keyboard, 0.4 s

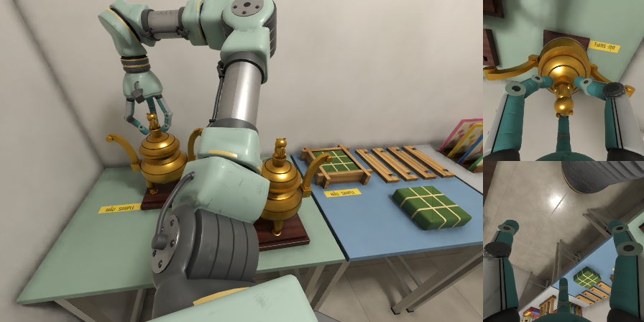R 420 231 0, 0 100 0, -28 0 96, 142, tips 0 -82 147, 71 41 147, -71 41 147. L -250 261 513, 0 100 0, -69 0 -72, 40, tips 0 28 146, 24 -14 146, -24 -13 147. Base. Head 74 37. Camera 519, 0 60 80, 100 0 0

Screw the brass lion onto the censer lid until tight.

L> d1 w1 q48 middle 0 -1 0
